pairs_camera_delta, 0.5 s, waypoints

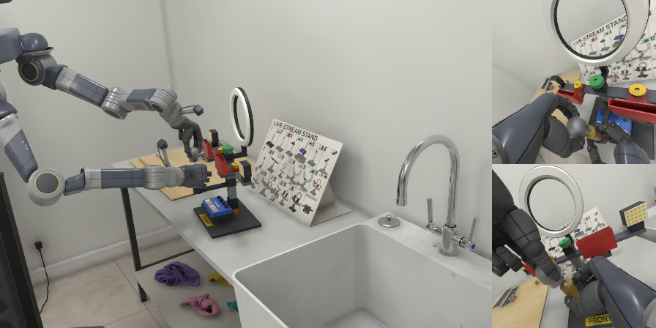R -167 28 1713, -4 7 100, 99 -10 4, 18, tips 15 29 124, 19 62 126, 4 62 125, -13 57 122, -27 58 109. L -177 -42 1700, 8 93 35, -37 36 -86, 33, tips 15 -22 124, 24 -70 125, 7 -71 125, -11 -43 56, -22 -42 51. Base. Camera 828, -8 -93 -36

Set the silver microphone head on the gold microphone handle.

R: position x=-1 y=+1 z=+0 rotation rx=+0.1 ry=-0.2 rz=+0.3 grip=-15 thumb thumb_x=+3 thumb_y=+33 thumb_z=-14 index index_x=+1 index_y=-22 index_z=-9 middle middle_x=+1 middle_y=-9 middle_z=-4 ring ring_x=+1 ring_y=-6 ring_z=-3 little little_x=+0 little_y=+1 little_z=+0 | L: position x=+5 y=+8 z=-6 rotation rx=+0.0 ry=+0.2 rz=-0.2 grip=-15 thumb thumb_x=+0 thumb_y=-14 thumb_z=-3 index index_x=-1 index_y=+6 index_z=-1 middle middle_x=-1 middle_y=+7 middle_z=-1 ring ring_x=+0 ring_y=+0 ring_z=+0 little little_x=+1 little_y=+1 little_z=+1 | base forward=+0 left=+0 turn_left=+0.0
